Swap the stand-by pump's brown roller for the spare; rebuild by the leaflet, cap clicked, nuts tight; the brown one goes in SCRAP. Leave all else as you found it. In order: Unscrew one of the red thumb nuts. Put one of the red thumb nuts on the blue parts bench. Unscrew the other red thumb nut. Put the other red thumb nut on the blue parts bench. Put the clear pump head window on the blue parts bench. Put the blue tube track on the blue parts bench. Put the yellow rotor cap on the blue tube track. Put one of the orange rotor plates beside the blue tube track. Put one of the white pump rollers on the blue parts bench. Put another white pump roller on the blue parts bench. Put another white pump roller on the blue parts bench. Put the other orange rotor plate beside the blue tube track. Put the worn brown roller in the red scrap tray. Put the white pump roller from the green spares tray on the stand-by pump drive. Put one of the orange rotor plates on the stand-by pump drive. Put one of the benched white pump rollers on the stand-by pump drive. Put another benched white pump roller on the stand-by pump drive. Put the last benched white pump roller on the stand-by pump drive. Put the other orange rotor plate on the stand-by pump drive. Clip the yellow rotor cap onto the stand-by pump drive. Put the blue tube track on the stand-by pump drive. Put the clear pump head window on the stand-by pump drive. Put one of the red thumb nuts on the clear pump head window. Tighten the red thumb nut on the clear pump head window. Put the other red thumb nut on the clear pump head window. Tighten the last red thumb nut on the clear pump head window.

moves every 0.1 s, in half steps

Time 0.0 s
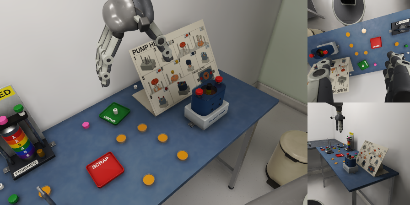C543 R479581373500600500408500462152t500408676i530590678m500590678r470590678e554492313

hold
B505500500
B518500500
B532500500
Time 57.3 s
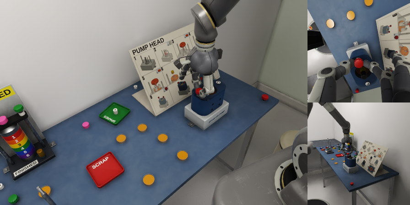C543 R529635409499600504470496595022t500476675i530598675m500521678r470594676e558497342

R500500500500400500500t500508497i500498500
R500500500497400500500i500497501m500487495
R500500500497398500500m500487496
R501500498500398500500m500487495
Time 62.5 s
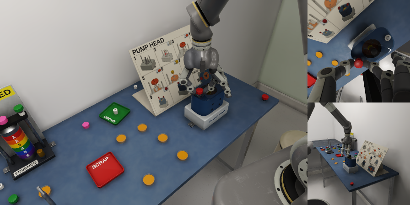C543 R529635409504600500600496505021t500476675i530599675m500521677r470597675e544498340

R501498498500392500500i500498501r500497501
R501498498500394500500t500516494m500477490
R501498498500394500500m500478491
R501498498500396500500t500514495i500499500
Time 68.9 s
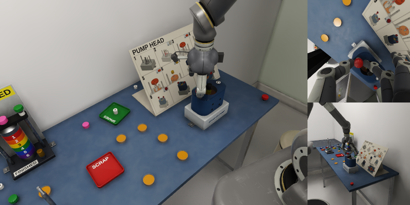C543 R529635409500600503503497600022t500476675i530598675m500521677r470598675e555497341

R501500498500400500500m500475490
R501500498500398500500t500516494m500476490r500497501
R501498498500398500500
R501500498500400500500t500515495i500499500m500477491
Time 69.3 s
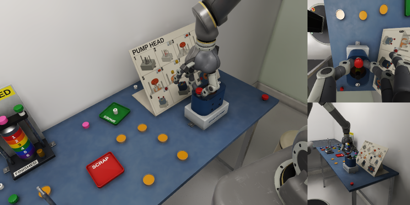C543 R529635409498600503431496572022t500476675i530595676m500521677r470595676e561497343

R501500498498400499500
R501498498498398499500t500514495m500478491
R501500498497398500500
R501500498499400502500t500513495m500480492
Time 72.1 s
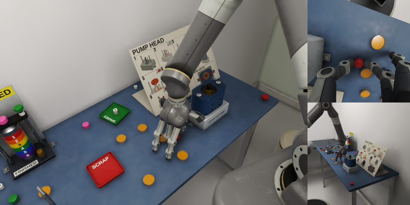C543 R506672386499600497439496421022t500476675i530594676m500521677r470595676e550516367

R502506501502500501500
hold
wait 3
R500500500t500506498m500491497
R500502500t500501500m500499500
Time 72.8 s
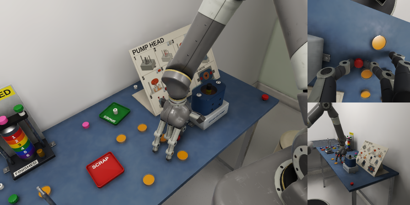C543 R506673386498600497439497421022t500476675i530594676m500521678r470595676e550516367

Rt500498500m500501500
Rt500497500m500502500
Rt500497500m500502500
R500498500i500502499m500503500r500502499
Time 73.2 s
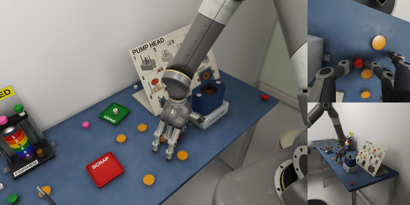C543 R506673386498600497439497421028t500473676i530594676m500524678r470595676e550517367

R500480500i500506498m500502500r500505497
R500460500i500515492m500502500r500516492
R506436505500502500500t500499500i500517490r500517490
R513418510500504500500t500501500i500523484m500499500r500523484
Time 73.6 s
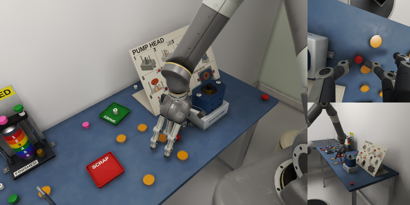C543 R506664386498600498439497421031t500472676i530607670m500526678r470608669e554511363

R523410520500506500500i500515490m500499500r500515488
R533410530497508500500t500501500i500510492r500510492
R542414541497510500500i500504496r500504497
R548420546500510500500
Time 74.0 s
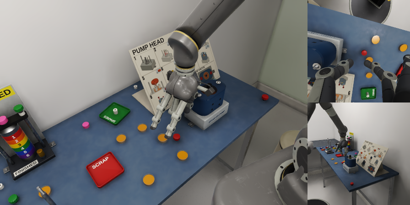C543 R513645392497600498434496425030t500473676i530623658m500525678r470624657e565502352

R551424548500510500500
R553426549498510499500
R556430552498510499500
R558434553498510499500
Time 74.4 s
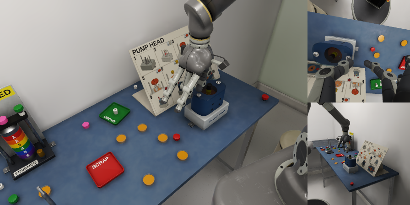C543 R523630402497600498429496429030t500473676i530625656m500525678r470624657e572497343

R561444555500510500500
R558460556500510500500
R551498548498508499500
R538536536498506499500
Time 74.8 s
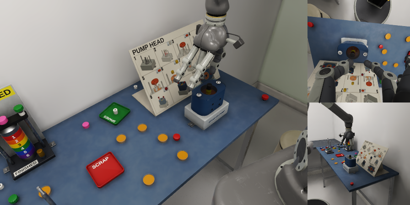C543 R537620415497600497424496435029t500473676i530625656m500525678r470624657e576497343

R522560521501504498500
R508568509
R502556501
R501538498t500503500m500496500
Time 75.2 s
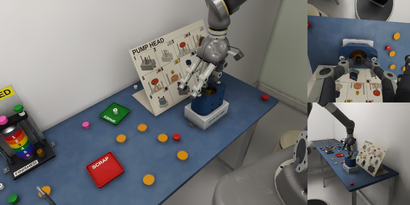C543 R540634418498600497423496436029t500473676i530625656m500525678r470624657e578503352

R500518497t500504500
R498506499t500504500m500496500
Rt500504500m500496500
R502500501t500504500m500496500
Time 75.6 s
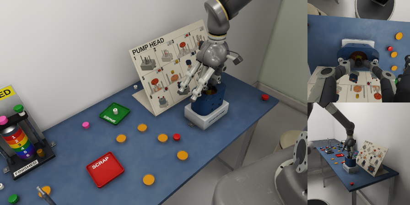C543 R540636418498600498423497436022t500476676i530625656m500521678r470624657e578504353

Rt500504500m500496500
Rt500506498i500499501m500490497r500499501
Rt500519492i500497503m500470485r500495504
Rt500530484i500494505m500455471r500493506
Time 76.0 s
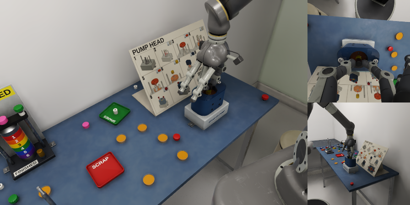C543 R540636418498600498423497436014t500479675i530624657m500517677r470623659e578504353

R500496500t500528486i500492506m500458475r500492506
R500480500t500528486i500492506m500459476r500492506
R498460499500502500500t500528486i500492506m500458475r500492506
R493448492500510500500i500492505r500492505
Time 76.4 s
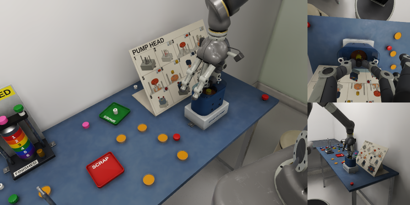C543 R540632418497600498423497437013t500481675i530614665m500517677r470613666e578502350

R486448482499522502500i500492505r500492505
R473472460499548502500i500492505r500492505
R459496442499574502500i500493504r500492505
R453516435499582502500i500493504r500492505
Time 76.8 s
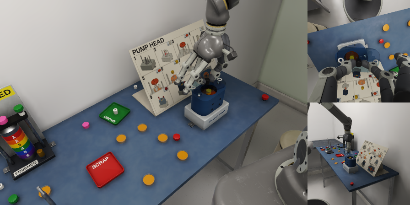C543 R534626410496600499405496468013t500481675i530605671m500517677r470603672e572496341

R455526439499578502500i500494504r500494503
R460530443499576502500i500495503r500497501
R459528447500576503500i500494503
R457528448500574503500r500498501
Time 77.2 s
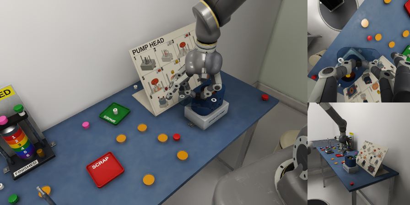C543 R525632397495600502404494527013t500481675i530598675m500517677r470597675e565493335

R453530450500560503500
R447536448499540502500
R438540446500520500500
R427542443500506500500
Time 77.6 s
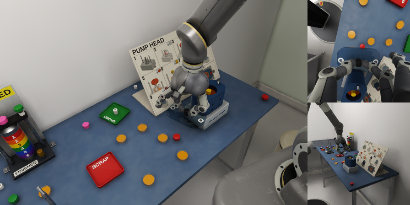C543 R515639386495600503417494556013t500481675i530596676m500517677r470596676e557494336

R419544445
R418546449
R419548455
R421554456
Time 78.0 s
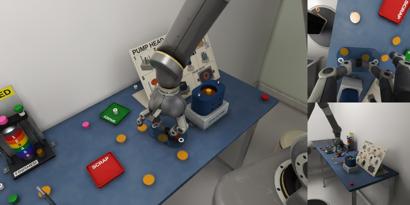C543 R497649375495600503418494557013t500481675i530596676m500517677r470596676e544499341

R431562461
R447572471
R466568482
R486554492
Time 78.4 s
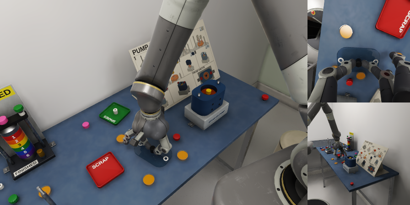C543 R483666366495600503418494557013t500481675i530596676m500517677r470596676e526508346

R498536499
R502522501
R502510501
hold
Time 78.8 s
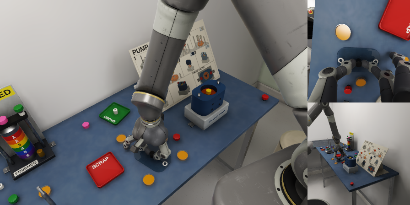C543 R483671366495600503418494557013t500481674i530595676m500517677r470596676e522512348

hold
hold
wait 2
R500502500t500515494m500476490
R500504500t500500499m500499500
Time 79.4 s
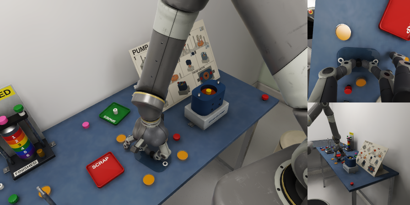C543 R483671366495600503418494557013t500481674i530595676m500517677r470596676e522512348

Rt500498500m500501500
Rt500497500m500502499
R500502500t500496500m500503499
R500498500
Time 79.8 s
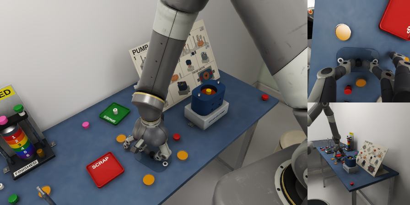C543 R483672366495600503418494557020t500478674i530595676m500521677r470596676e522512348

R500482500t500496501m500502500
R500460500500502500500i500505498m500502501r500505497
R506432505500506500500t500498501i500517491m500503501r500516491e553460482
R512412511498510499500t500494501i500520488m500506501r500518489
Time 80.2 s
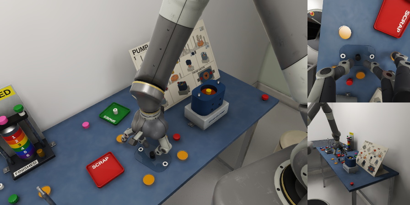C543 R483660367495600504420493559025t500475675i530606671m500523678r470605671e528506345

R528408523498516496500t500486501i500518488m500514501r500518488
R539414534496520495500t500479500i500513490m500521500r500514489
R551424545495520496500t500474500i500509493m500526500r500510492
R559434554495520496500t500473500m500526500r500506495
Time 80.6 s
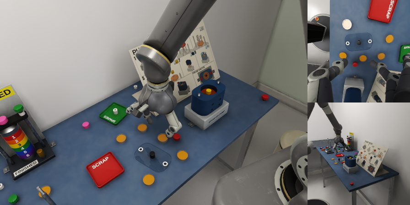C543 R493642375498600502429497570072t500452676i530622659m500548678r470622659e543497338

R567444560495520496500i500503498r500503497
R571452563495516496500
R574458565497510498500i500501499r500501499
R575462566
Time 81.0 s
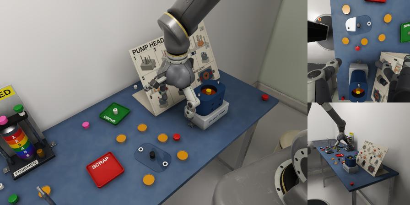C543 R508632389499600500436500577100t500438676i530624657m500561678r470624657e553494335

R575462563
R574462565
R574466565
R575472566
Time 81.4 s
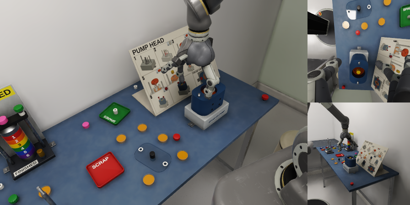C543 R522624402499600500436500577100t500437676i530625657m500561678r470624657e559493335

R575488566
R571512563
R556546549
R538572533
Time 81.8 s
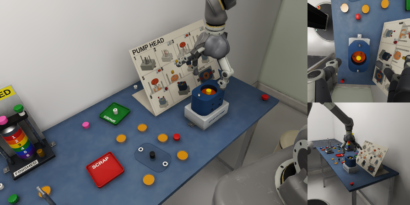C543 R538629416499600499436500577100t500437676i530625657m500561678r470624657e563497343

R518578516
R505570504
R498554499
R498536499t500506500m500496500
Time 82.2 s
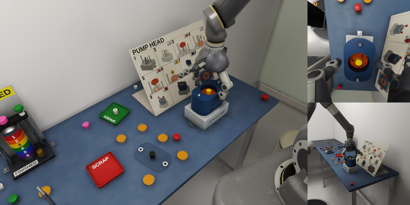C543 R540643418500600499436500577100t500437676i530625657m500561678r470624657e563503353

R498520499t500507500m500489500
Rt500511500m500489500
Rt500504500i500499501m500495500r500499501
Rt500516499i500494505m500477497r500497503
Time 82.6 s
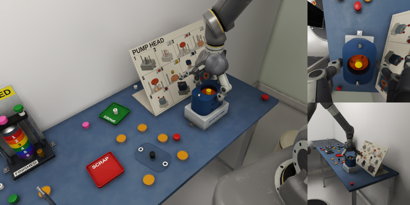C543 R540645418500600500436500577084t500445676i530624657m500552678r470624657e563504354

Rt500530495i500493506m500455489r500495505
Rt500540490i500492506m500441479r500492506
Rt500535492i500492506m500448483r500492506
Ri500492506m500450485r500492506
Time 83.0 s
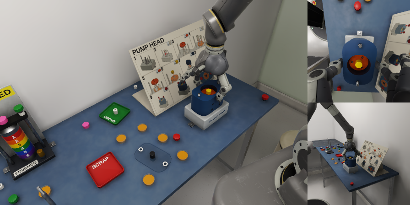C543 R540645418500600500436500577079t500448675i530615665m500550678r470615664e563504354

R500500500t500528495i500492505m500458489r500492505
Rt500523497i500492505m500465493r500492505
R500490500t500519498i500492505m500471495r500492505
R500470500t500518498i500492505m500474495r500492505
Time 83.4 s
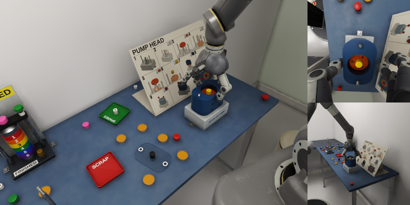C543 R540644418500600500436500577080t500448676i530605671m500551678r470606670e563503354

R500448500t500518498i500492505r500492505
R500428500t500520498i500493504m500471495r500491504
R500422500t500521497m500469494r500493503
R500422500m500468494r500495502
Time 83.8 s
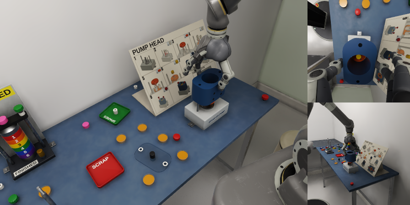C543 R540629418500600500436500577080t500448676i530597676m500551678r470596675e563498346

R500426500
R500430500m500469494
R515446506498506499500
R543468519498516499500t500525496m500462491
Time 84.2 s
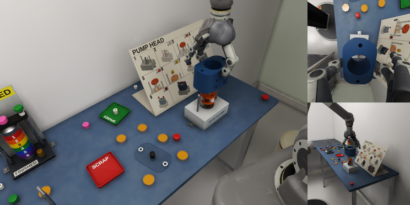C543 R542616419500600500439500579079t500448676i530597676m500551678r470595676e564494338

R569488531500536500500t500536492i500500499m500446483r500501500
R586500539500562500500t500542489m500438477
R593506542500578500500t500543488i500499500m500437476
R595508543500582500500r500499500e523518532
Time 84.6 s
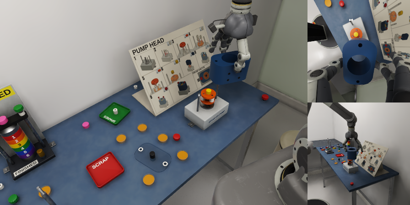C543 R561617428500600500484500599078t500448676i530596675m500550678r470596676e567496343

R592520541501582498500i500498501
R587536537501582498500
R573554532503582500500
R558572526503580500500
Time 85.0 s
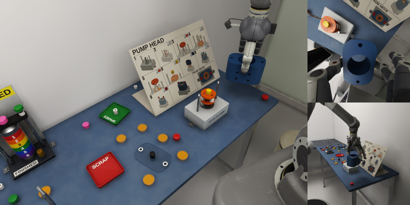C543 R579627436500600500546500589078t500448676i530595676m500550678r470595676e571502352

R543586519501580498500
R530596513501582498500
R517594508501570498500
R508586503501552498500
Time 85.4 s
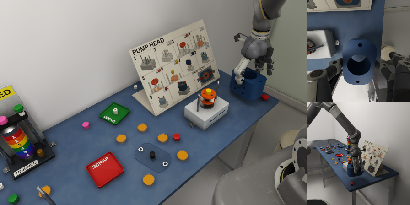C543 R585648439500600499587500550078t500448676i530595676m500550678r470595676e570513365

R502570501503530500500
R498552499503512500500
R497532498
R498518499
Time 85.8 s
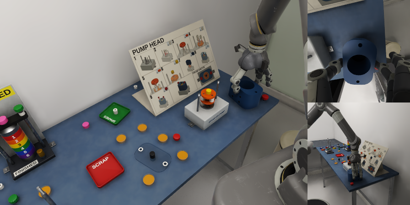C543 R585659439500600500591500541078t500448676i530595676m500550678r470595676e569519371

R500506500
hold
hold
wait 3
R498500499t500533494i500501499m500442480r500502500
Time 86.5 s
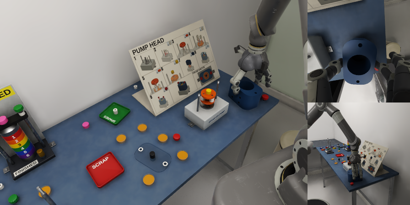C543 R585660439500600500591500541078t500448676i530595676m500550678r470595676e569520372

Rt500520500i500509495m500464495r500509496
Rt500487506i500520489m500500506r500516491
Rt500466502i500519489m500527503r500521486
Rt500463498i500520486m500537499r500516489
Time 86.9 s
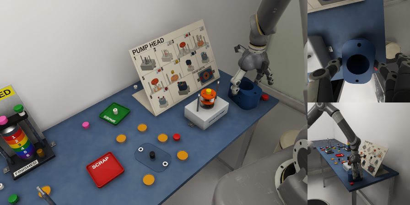C543 R585659439500600501591499541085t500442680i530608669m500551682r470606670e569520372

Rt500472495i500513490r500512491
Rt500488496m500519496r500507495
Rt500494497m500509497r500505496
Rr500504497
